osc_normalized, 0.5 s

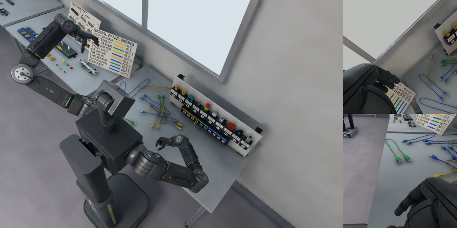R 335 -75 76, -57 15 -81, 37 93 -9, 9, tips 13 24 104, 13 54 105, 5 37 63, -9 34 56, -18 33 50. L 289 444 587, 0 0 -100, -100 0 0, 81, tips 13 10 103, 18 -89 104, 3 -90 105, -11 -90 102, -24 -88 86. Base. Camera -248 -485 1390, 52 32 -79, 65 -75 13

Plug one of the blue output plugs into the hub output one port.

[-0.004, 0.003, -0.134, 0.101, -0.015, 0.267, 0.77, 0.000, 0.000, 0.000, 0.000, 0.000, 0.000, 0.000, 0.000, 0.000, 0.000, 0.000, 0.000, 0.000, 0.000, 0.000, 0.002, 0.000, -0.001, 0.000, 0.000, 0.000, -1.00, 0.000, 0.000, 0.000, 0.000, 0.000, 0.000, 0.000, 0.000, 0.000, 0.000, 0.000, 0.000, 0.000, 0.000, 0.000, 0.000, 0.000, 0.000]
